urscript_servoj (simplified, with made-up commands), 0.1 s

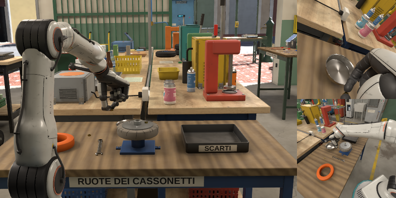R joints -26 7 99 -33 45 21, 636 249 146, 3 -1 -100, 99 10 3, 0, tips 25 52 155, 26 80 157, 9 63 91, -14 60 82, -31 59 74. Torso joints 384. Base. Camera -445 -710 523, 80 56 -22, 57 -82 -2
servoj([-0.4575, 0.1193, 1.7347, -0.5729, 0.7846, 0.3650])
rq_move(255)
set_thumb([0.025, 0.052, 0.155])
set_index([0.026, 0.080, 0.157])
set_middle([0.009, 0.063, 0.091])
set_ring([-0.014, 0.060, 0.082])
set_little([-0.031, 0.059, 0.074])
set_torso([0.384])
set_base([0.000, 0.000, 0.0000])

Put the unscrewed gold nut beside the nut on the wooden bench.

servoj([-0.4878, 0.2101, 1.6285, -0.3693, 0.7328, 0.0955])
set_thumb([0.025, 0.055, 0.153])
set_index([0.027, 0.077, 0.155])
set_little([-0.030, 0.058, 0.075])
